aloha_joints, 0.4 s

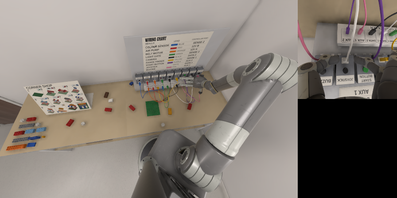R joints 1 48 4 106 -60 -42 -45, 723 188 180, 51 60 -61, -73 68 7, 41, tips 0 -34 158, 30 124 157, 0 30 160, -30 124 157. Torso joints 853. Base. Head 33 62. Camera -6 192 923, 39 26 -88, 54 -84 0
[0.022, 0.844, 0.075, 1.849, -1.047, -0.727, -0.779, 0.27, 0.000, -0.034, 0.158, 0.030, 0.124, 0.157, 0.000, 0.030, 0.160, -0.030, 0.124, 0.157, 0.853, 0.000, 0.000, 0.000, 0.575, 1.081]

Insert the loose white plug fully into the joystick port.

[0.068, 0.743, 0.066, 1.958, -1.081, -0.764, -0.761, 0.26, 0.000, -0.033, 0.158, 0.030, 0.125, 0.157, 0.000, 0.030, 0.160, -0.030, 0.125, 0.157, 0.853, 0.000, 0.000, 0.000, 0.575, 1.081]
